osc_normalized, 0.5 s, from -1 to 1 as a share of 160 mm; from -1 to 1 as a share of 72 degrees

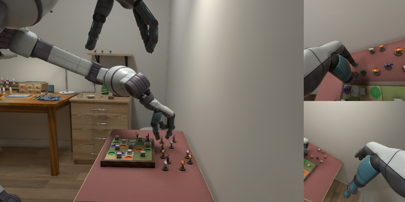R 653 -234 1214, 0 0 -100, 100 0 0, 119, tips 21 -14 152, 30 130 154, 6 130 155. L 791 125 853, 0 0 -100, -93 -38 0, 11, tips 22 -36 153, 23 -80 155, 9 -54 92. Base. Camera 726 -764 1181, 1 98 -19, 100 -1 3

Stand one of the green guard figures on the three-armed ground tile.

[0.000, 0.000, 0.000, 0.000, 0.000, 0.000, -1.00, 0.000, 0.000, 0.000, 0.000, 0.000, 0.000, 0.000, 0.000, 0.000, 0.021, -0.039, -0.199, 0.002, 0.001, -0.049, 0.81, 0.000, 0.000, 0.000, 0.000, 0.000, 0.000, 0.000, 0.000, 0.000, 0.000, 0.000, 0.000]
